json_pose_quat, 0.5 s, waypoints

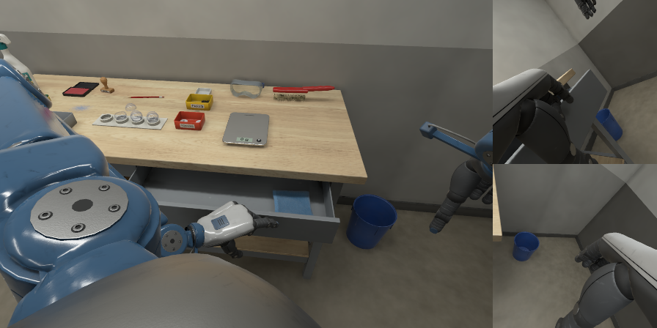R 699 83 1038, 0 0 -100, 100 0 0, 136, tips 21 -16 175, 30 148 177, 6 149 178, -18 150 173, -40 147 146. L 404 403 800, 54 -7 -84, -82 17 -55, 84, tips 21 5 176, 21 -138 178, 9 -62 106, -14 -57 94, -30 -56 85. Camera 107 70 1498, 46 59 -66, 79 -62 0
{"right": {"position": [0.699, 0.083, 1.038], "rotation": [0.000, 0.707, 0.707, -0.001], "gripper": 0.136, "thumb": [0.021, -0.016, 0.175], "index": [0.030, 0.148, 0.177], "middle": [0.006, 0.149, 0.178], "ring": [-0.018, 0.150, 0.173], "little": [-0.040, 0.147, 0.146]}, "left": {"position": [0.404, 0.403, 0.800], "rotation": [0.194, -0.609, 0.740, -0.209], "gripper": 0.084, "thumb": [0.021, 0.005, 0.176], "index": [0.021, -0.138, 0.178], "middle": [0.009, -0.062, 0.106], "ring": [-0.014, -0.057, 0.094], "little": [-0.030, -0.056, 0.085]}}

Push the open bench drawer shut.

{"right": {"position": [0.700, 0.083, 1.038], "rotation": [0.000, 0.707, 0.707, -0.002]}, "left": {"position": [0.408, 0.389, 0.750], "rotation": [0.237, -0.676, 0.662, -0.221], "gripper": 0.083}}
